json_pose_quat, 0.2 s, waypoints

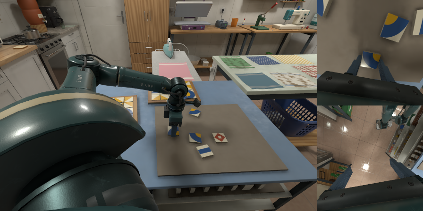R 300 -375 1241, 0 0 -100, 0 100 0, 110. L 383 392 936, -2 0 -100, -62 -78 1, 48. Base. Head 55 38. Camera 79 71 1407, 45 65 -61, 82 -57 0
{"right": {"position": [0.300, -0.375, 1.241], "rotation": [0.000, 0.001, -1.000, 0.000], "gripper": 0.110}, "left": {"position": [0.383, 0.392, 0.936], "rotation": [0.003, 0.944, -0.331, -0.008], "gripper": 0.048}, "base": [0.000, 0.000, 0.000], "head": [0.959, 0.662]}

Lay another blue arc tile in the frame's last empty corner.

{"left": {"rotation": [0.002, 0.944, -0.331, -0.008], "gripper": 0.039}, "head": [0.958, 0.662]}
